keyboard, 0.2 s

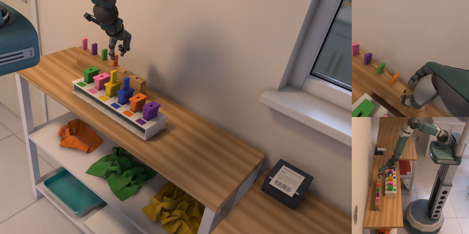R -139 569 1160, -13 99 11, 61 0 80, 20, tips 15 22 124, 15 72 125, 7 44 74. Camera 737, 9 58 81, 99 -15 0

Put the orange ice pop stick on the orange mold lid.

> a8 f7 w33 i1 j1
